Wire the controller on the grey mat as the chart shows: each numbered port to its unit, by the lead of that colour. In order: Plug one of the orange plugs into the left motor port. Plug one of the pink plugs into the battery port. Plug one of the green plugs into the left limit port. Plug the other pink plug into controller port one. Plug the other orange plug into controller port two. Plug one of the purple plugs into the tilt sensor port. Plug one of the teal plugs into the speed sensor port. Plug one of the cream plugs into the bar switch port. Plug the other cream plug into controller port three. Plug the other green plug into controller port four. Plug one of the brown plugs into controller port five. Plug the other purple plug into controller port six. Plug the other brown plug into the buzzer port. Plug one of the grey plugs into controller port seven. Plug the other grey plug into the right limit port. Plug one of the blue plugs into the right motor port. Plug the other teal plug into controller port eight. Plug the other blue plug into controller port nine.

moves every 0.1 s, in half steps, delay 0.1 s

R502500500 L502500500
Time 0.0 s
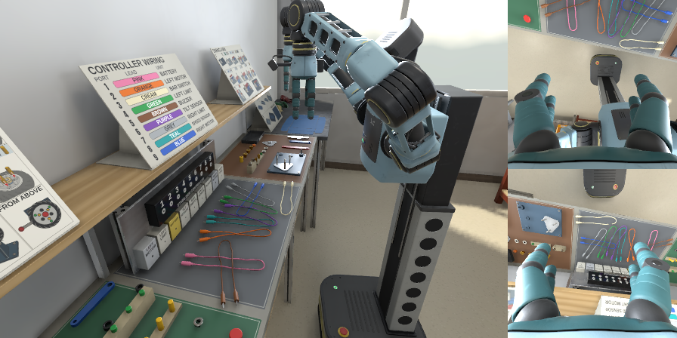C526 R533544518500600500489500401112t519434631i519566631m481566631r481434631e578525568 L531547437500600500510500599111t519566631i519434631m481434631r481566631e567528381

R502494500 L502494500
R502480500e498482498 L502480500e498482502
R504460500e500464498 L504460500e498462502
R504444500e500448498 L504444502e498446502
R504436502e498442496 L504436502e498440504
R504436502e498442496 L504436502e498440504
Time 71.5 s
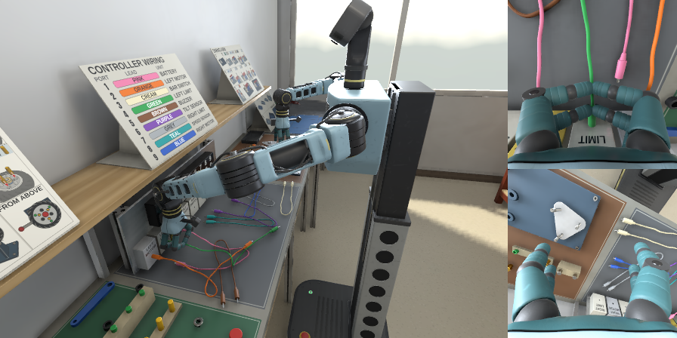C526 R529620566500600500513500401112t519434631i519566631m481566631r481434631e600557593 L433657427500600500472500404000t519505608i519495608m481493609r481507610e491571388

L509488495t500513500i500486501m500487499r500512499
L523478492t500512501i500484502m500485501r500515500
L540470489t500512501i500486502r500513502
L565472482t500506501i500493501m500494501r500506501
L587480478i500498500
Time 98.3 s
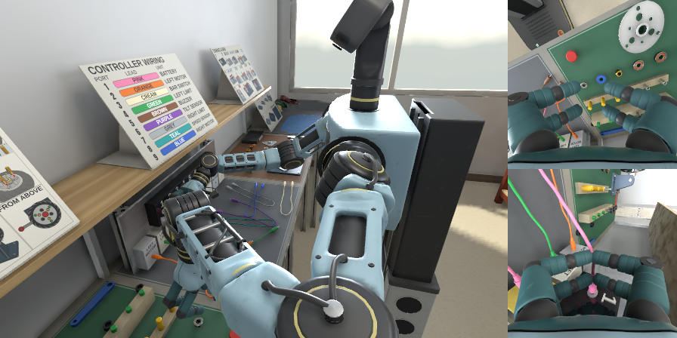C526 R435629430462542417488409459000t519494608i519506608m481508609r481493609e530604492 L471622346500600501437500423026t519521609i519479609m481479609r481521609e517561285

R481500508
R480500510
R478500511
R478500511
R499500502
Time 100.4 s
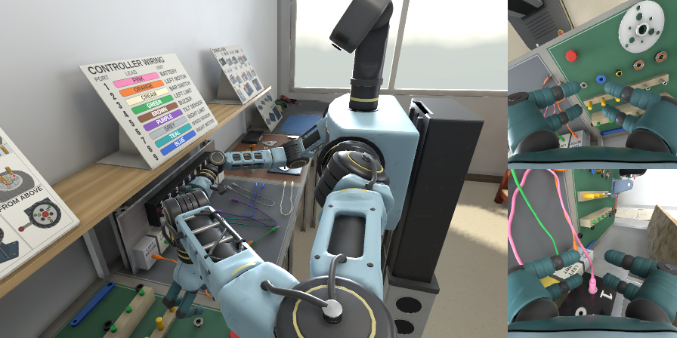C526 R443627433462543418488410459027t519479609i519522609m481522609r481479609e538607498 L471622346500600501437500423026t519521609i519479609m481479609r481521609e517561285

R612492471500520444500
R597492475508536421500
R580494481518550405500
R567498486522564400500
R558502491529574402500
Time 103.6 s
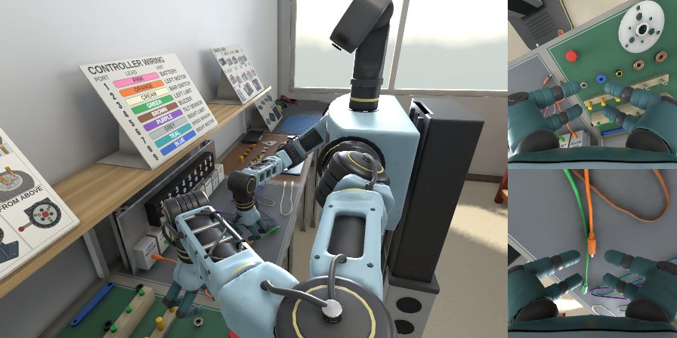C526 R492656439507599511424498565027t519479609i519522609m481521609r481479609e533605494 L471622346500600501437500423026t519521609i519479609m481479609r481521609e517561285

R562518561522502481500e492464538
R542528542513502486500e493472525
R526538526505502490500e497486511
R514542513502502493500
R507538504501502496500
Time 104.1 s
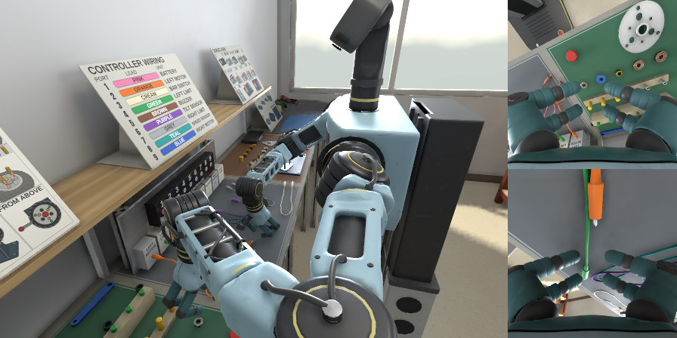C526 R502661449518596523425498566027t519479609i519522609m481521609r481479609e532599501 L470622346500600501437500423026t519521609i519479609m481479609r481521609e517561285

R514524492
R526512482
R541504469
R551500462
R551500462
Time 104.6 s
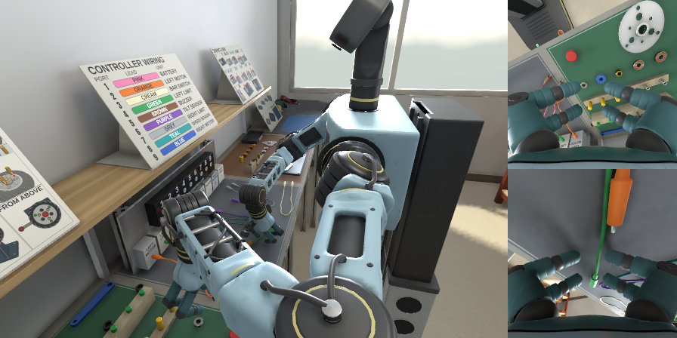C526 R507665446519595523425499567026t519479609i519522609m481521609r481479609e533601500 L470622346500600501437500423026t519521609i519479609m481479609r481521609e517561285

R542498467
R527486479
R512472490e492492500
R494456500499500502500e479474508
R479448500499498504500e469462509
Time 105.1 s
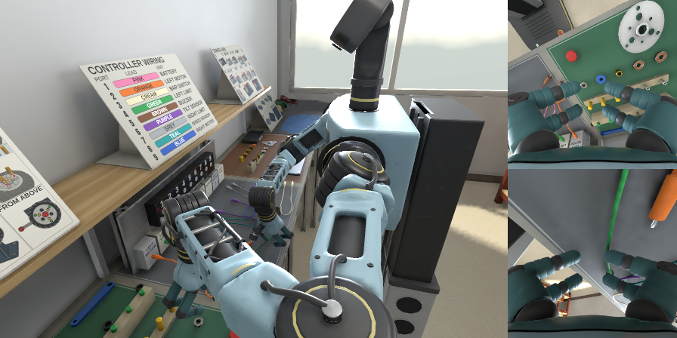C526 R513663441519596523425499566027t519479609i519522609m481521609r481479609e534603498 L471622346500600501437500423026t519521609i519479609m481479609r481521609e517561285

R458456492494498508500e468464503
R436468479487498512500e469472495
R411482466478498519500
R393488456471498521500
R393490456471498521500
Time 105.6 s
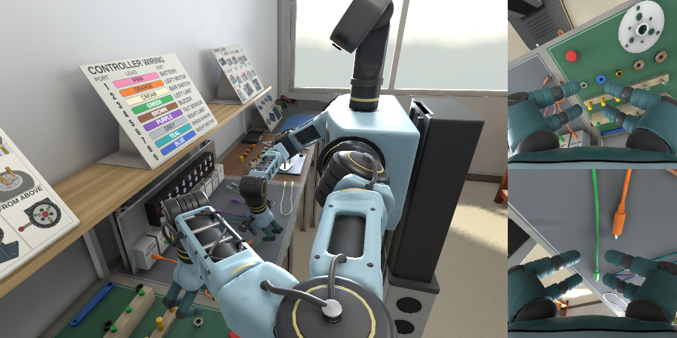C526 R501656437511598516425498566027t519479609i519522609m481521609r481479609e528597498 L470622346500600501437500423026t519521609i519479609m481479609r481521609e517561285

R403492462472498519500
R424494470480500516500
R446496479
R469496488493500506500
R486498494
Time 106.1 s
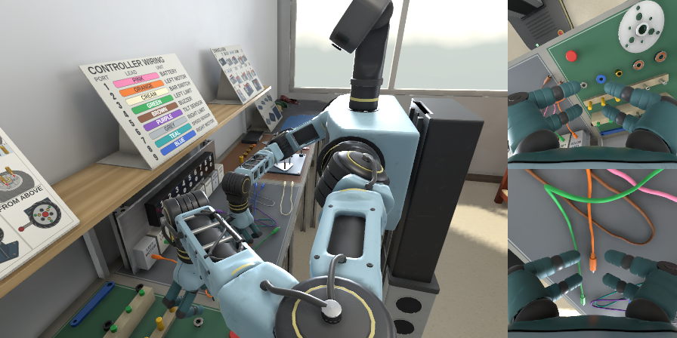C526 R484654430501600501424500566027t519479609i519522609m481521609r481479609e524596494 L470622346500600500437500423026t519521609i519479609m481479609r481521609e517561285

hold
R501500502499500502500
hold
hold
hold
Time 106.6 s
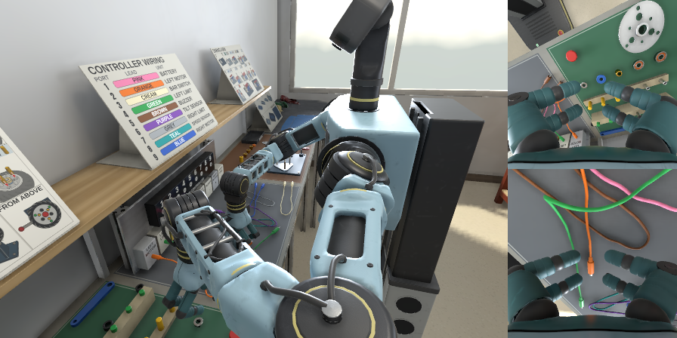C526 R482654429500600500424500565027t519479609i519522609m481521609r481479609e524596493 L471622346500600501437500423026t519521609i519479609m481479609r481521609e517561285

R504512499502500499500t500505500i500495500m500495500r500505500
R506528498503498497500
R508546498505498496500t500502500i500497500m500498500r500502500
R508556500507498494500t500502499i500496498m500496498r500504498
R506554500t500501500i500499500m500499500r500501500
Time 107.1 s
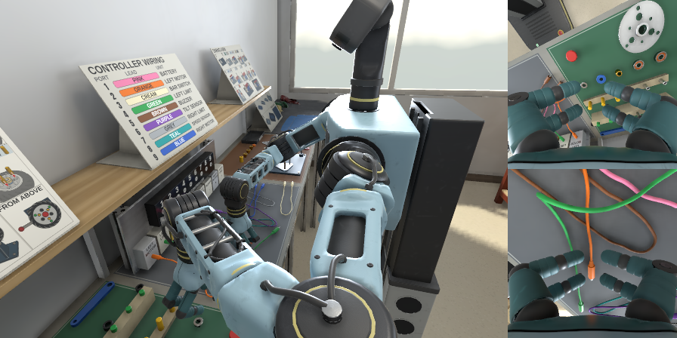C526 R483659429502600502424500565019t519483609i519518609m481518609r481483609e524597492 L470622346500600501437500423026t519521609i519479609m481479609r481521609e517561285

R505544503505500496500t500502499i500497499m500497499r500503499
R502528501t500504498i500495497m500495497r500505497
Rt500500501i500500501m500500501r500500501
hold
hold
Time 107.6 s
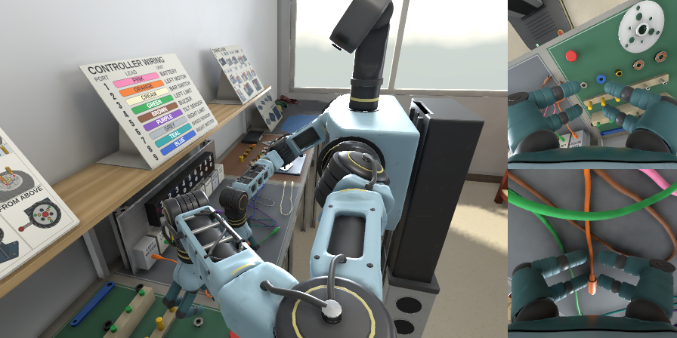C526 R483666429504600505424500565012t519485608i519514608m481514608r481486608e524600489 L470622346500600501437500423026t519521609i519479609m481479609r481521609e517561285

hold
Rt500505500i500495500m500495500r500505500
Ri500495500
Rt500505500i500495500m500495500r500505500
Rt500505500i500495500m500495500r500505500
Rt500505500i500495500m500495500r500505500
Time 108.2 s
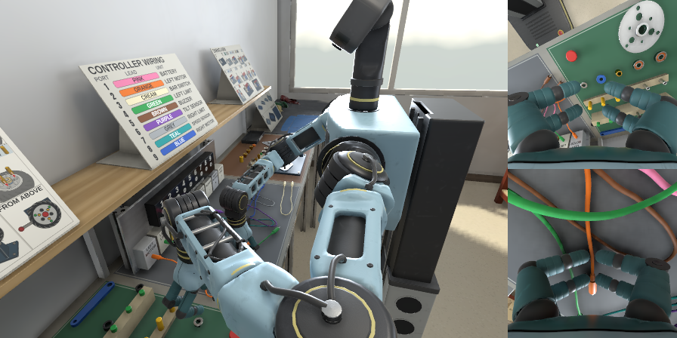C526 R483666429504600505424500565005t519490609i519511609m481511609r481489609e524600489 L470622346500600501437500423026t519521609i519479609m481479609r481521609e517561285

Rt500505500i500495500m500499500r500501500
Rt500505500i500495500m500501500r500499500
Rt500503497i500495497m500495497r500504497
Rt500504496i500494495m500494496r500506496
Ri500494495m500494497r500506497
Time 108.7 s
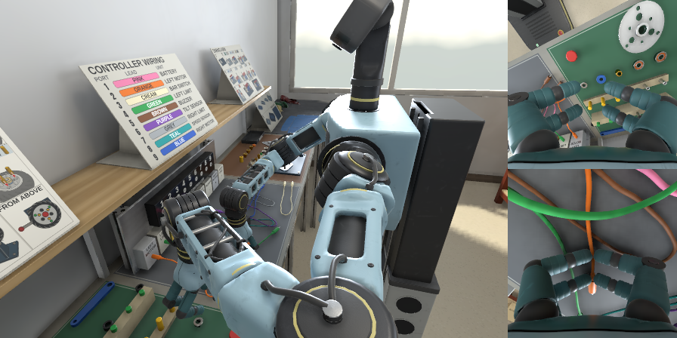C526 R483666429504600505424500565000t519492611i519509610m481508609r481492609e524600489 L471622346500600501437500423026t519521609i519479609m481479609r481521609e517561285

hold
Ri500494496m500495497r500505497
Rt500505497i500493496m500494497r500506497
R502500501t500505496i500492495m500494496r500506496
Rt500506496m500493496r500507496
R502498501i500491494m500493495r500508495
Rt500506495i500491493m500492494
R502494501t500507495i500490493m500491494r500509494
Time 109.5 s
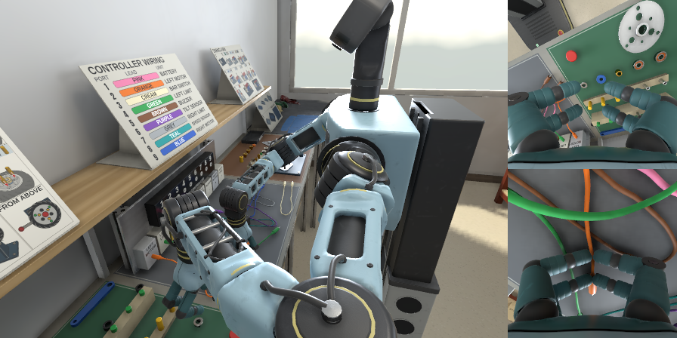C526 R483666429504600505424500565000t519492610i519509610m481508609r481493609e524600489 L470622346500600501437500423026t519521609i519479609m481479609r481521609e517561285

R502492501i500490492m500491493r500509493
R502482501t500508494i500489492m500490493r500510493e493488504
R502472501m500489492r500510492
R502450501500498500500i500488491r500511492
R500426500500496500500t500508493m500488491r500511491
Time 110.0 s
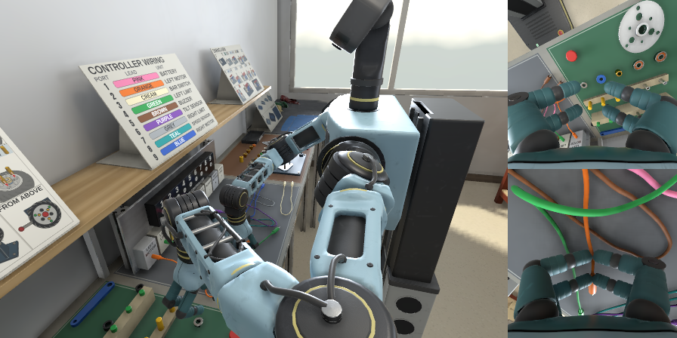C526 R484663429504600505424500565000t519493610i519508609m481508609r481493609e524598490 L470622346500600501437500423026t519521609i519479609m481479609r481521609e517560285

R498414501496478501500t500509493i500487490m500488490r500512490
R496414499492454500500m500487490
R491424498483430505500t500509492i500486489m500487489r500513489
R485434500472418510500t500510492
R482446501461412518500i500485488m500486488r500514488
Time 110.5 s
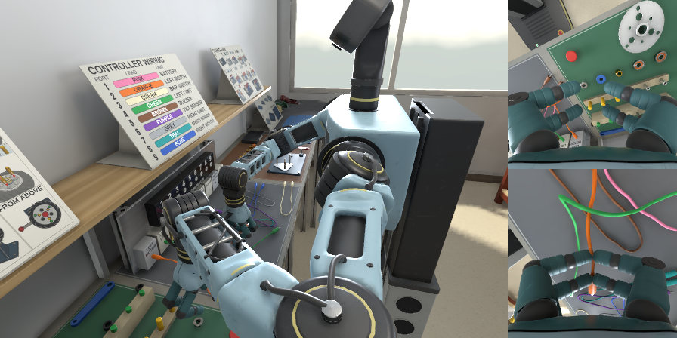C526 R482648429501600500410501543000t519493609i519508609m481507609r481493609e522593493 L470622346500600501437500423026t519521609i519479609m481479609r481521609e517560285

R476452505453412524500t500510491
R475460507451414533500t500511491i500485487m500485487r500515487e545486568
R472464510451416539500i500485487
R469468513451420546500m500485486r500515486
R467470516453424552500
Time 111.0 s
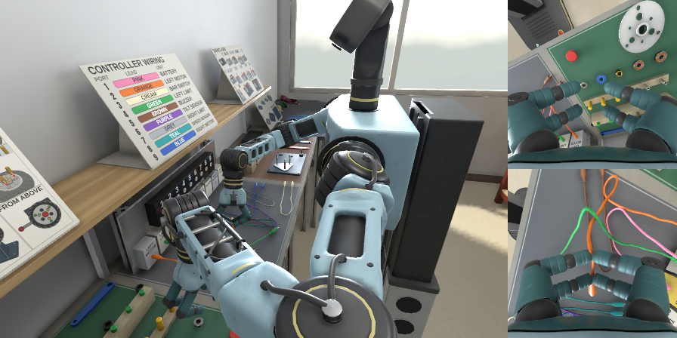C526 R477639429492594467402486486000t519493609i519507609m481507609r481493609e528589505 L471622346500600501437500423026t519521609i519479609m481479609r481521609e517561285

R465472517452428558500
R464476519454432564500
R462480520456436569500m500485487
R458482521458440575500
R452484522459446579500
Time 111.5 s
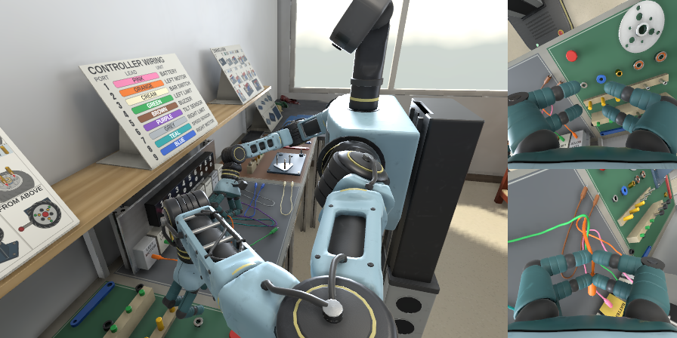C526 R469633431482572433433441454000t519493609i519507608m481507609r481493609e540591514 L471622346500600501437500423026t519521609i519479609m481479609r481521609e517561285

R447486524461454580500
R435490526468464570500
R422492525479474556500
R412494526488484537500
R409496525
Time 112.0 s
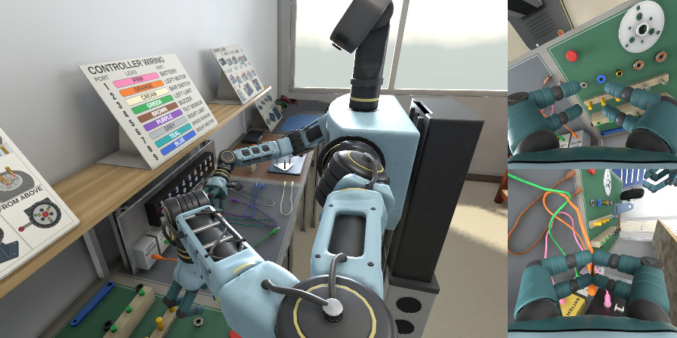C526 R456630436476545414482411458000t519494608i519506608m481507609r481493609e543599509 L471622346500600500437500423026t519521609i519479609m481479609r481521609e517561285

R421496521498498509500
R438498516
R462498511
R481498506
hold
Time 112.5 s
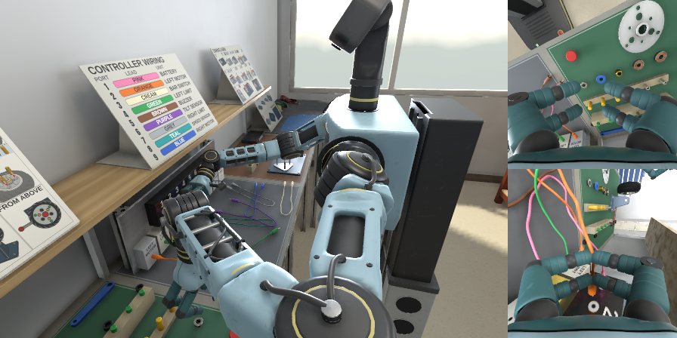C526 R442630439475542413488409460000t519494608i519506608m481507609r481493609e532599500 L470622346500600500437500423026t519521609i519479609m481479609r481521609e517561285

hold
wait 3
R503498503
R502496506
R499492511r500516486
R498490513
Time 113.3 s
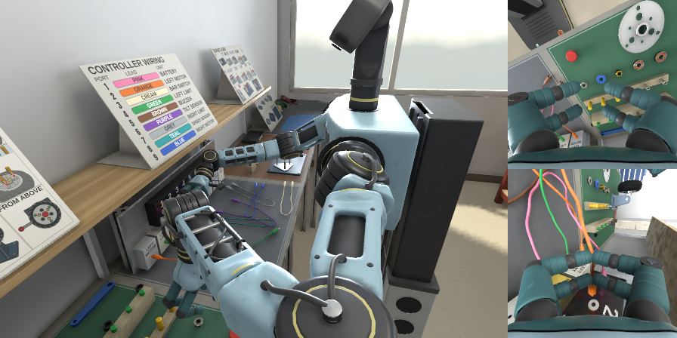C526 R442630440475542413488409459000t519494608i519506608m481507609r481493609e531598500 L470622346500600501437500423026t519521609i519479609m481479609r481521609e517561285

R498490513
R497492511
R493496506
R492498500
R489502499
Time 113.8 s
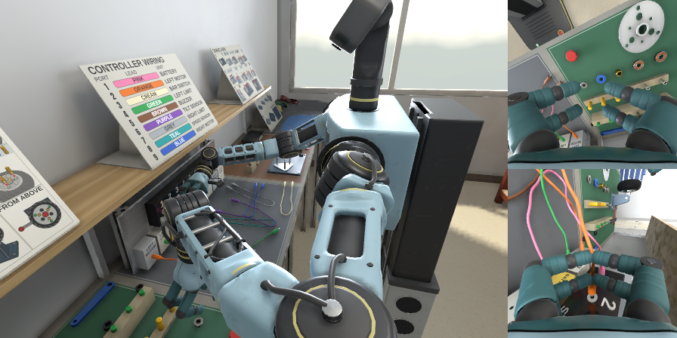C526 R441628442475542413488409459000t519494608i519506608m481507609r481493610e530597500 L471622346500600500437500423026t519521609i519479609m481479609r481521609e517561285

R491502498
R492500502
R491498505
R490498507
R487500506
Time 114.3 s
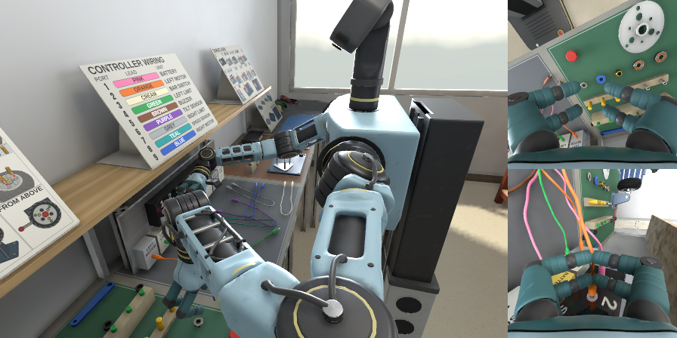C526 R439629442475542413488409459000t519494608i519506608m481507609r481493609e528597498 L471622346500600501437500423026t519521609i519479609m481479609r481521609e517561285

R483500507
R481500508
R478500511
R478500511
R478498509
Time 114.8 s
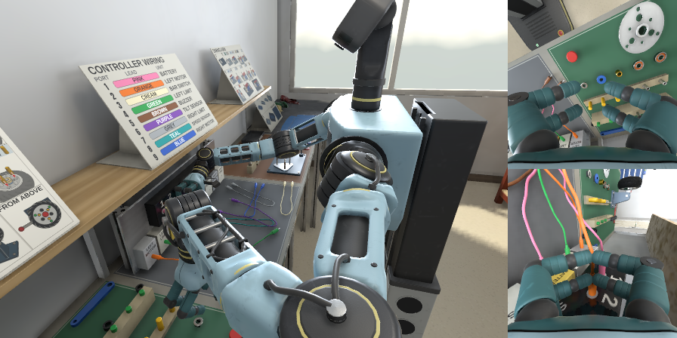C526 R437629442475542413488409459000t519494608i519506608m481507609r481493609e526596496 L471622346500600501437500423026t519521609i519479609m481479609r481521609e516560285

R499500502
hold
hold
hold
hold
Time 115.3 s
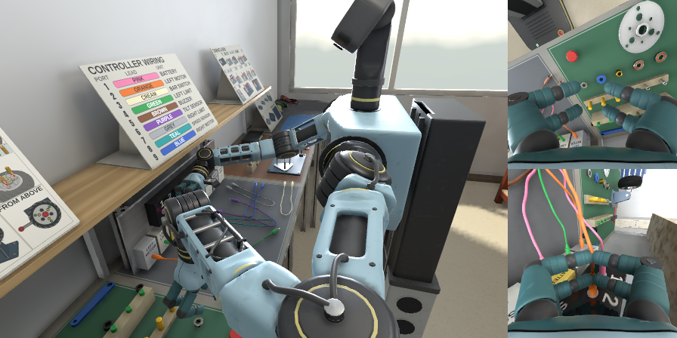C526 R437629442475542413488409459000t519494608i519506608m481507609r481493609e526596497 L471622346500600501437500423026t519521609i519479609m481479609r481521609e516560285

hold
R501498502t500509493i500488490m500486487r500514487
R502498501t500501496i500496495m500494493r500506493
R507496504t500491499i500509500m500507498r500493498
R513494509t500488500i500515501m500514500r500486500
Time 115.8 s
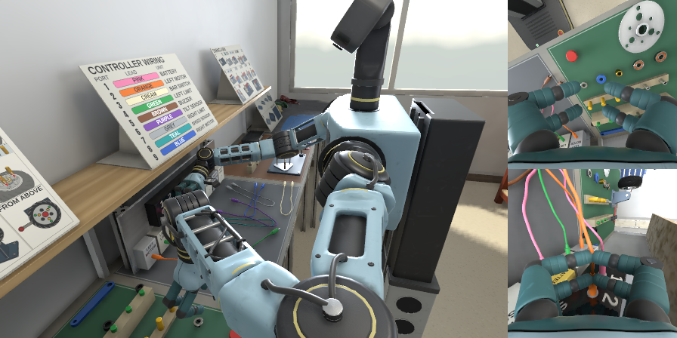C526 R437629442475542413488409459000t519494608i519506608m481507609r481493609e526596497 L471622346500600501437500423026t519521609i519479609m481479609r481521609e516560285

R527490515500500500500t500486501i500516502m500515501r500485501
R546486516i500510502m500510502
R573486506t500496501i500504501m500504501r500496501
R598488492
R616492484502500499500e592510565
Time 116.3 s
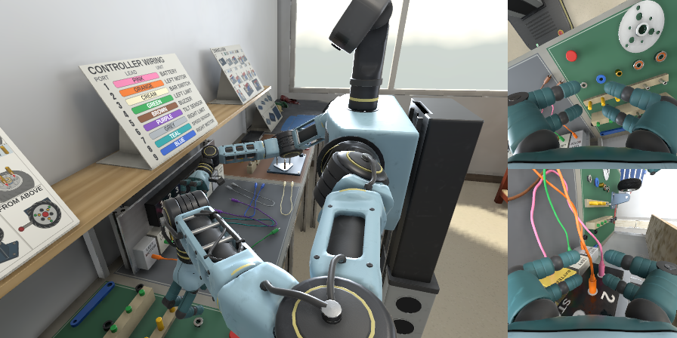C526 R442627444474543413488410459027t518478609i519521609m481521609r481478609e533598502 L470622346500600501437500423026t519521609i519479609m481479609r481521609e517561285

R625494486506498498500
R618498511521498492500
R604504542538498487500
R587510583559500481500
R574514616576500475500
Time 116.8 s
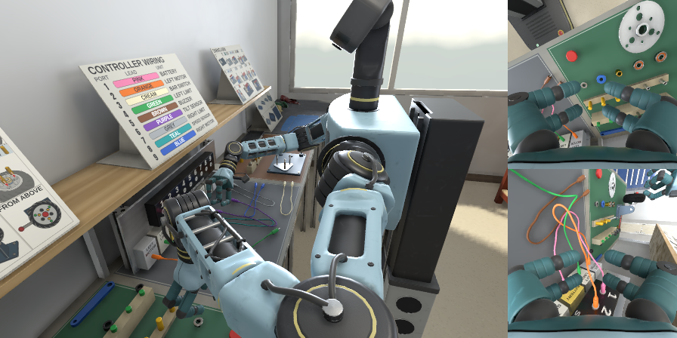C526 R465626444475552418485414451027t519479609i519522609m481522610r481479609e550596516 L471622346500600501437500423026t519521609i519479609m481479609r481521609e517561285

R563518636585500471500
R552522641591502469500
R532532628590502471500
R507544608586502474500
R472564583577502477500
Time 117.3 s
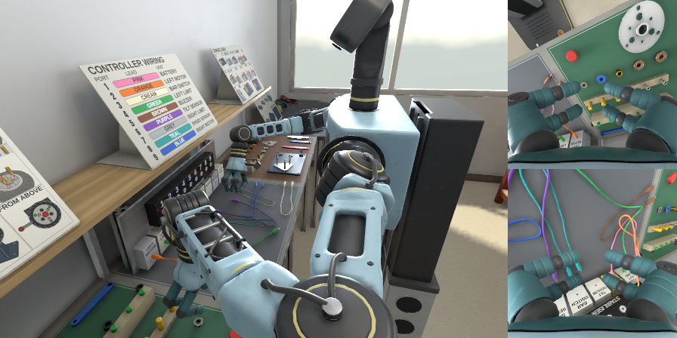C526 R477632469488590458473456414027t519479609i519522609m481522610r481479609e554583524 L471622346500600500437500423026t519521609i519479609m481479609r481521609e517560285

R445580560567502480500
R433586541548502486500
R433582528531500493500
R451570519
R472554510
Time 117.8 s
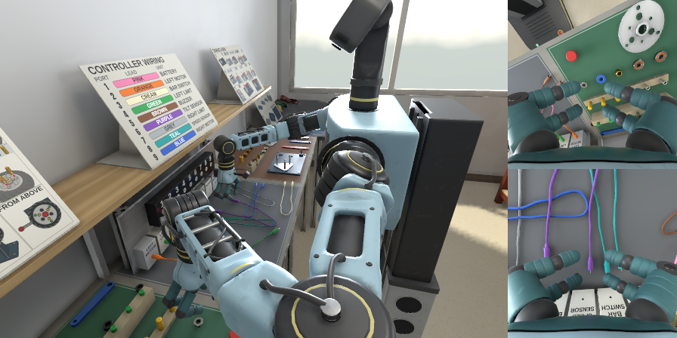C526 R469647483500600497469497405027t519479609i519522609m481522610r481479609e538586516 L470622346500600500437500423026t519521609i519479609m481479609r481521609e517560285

R489534505
hold
hold
hold
hold
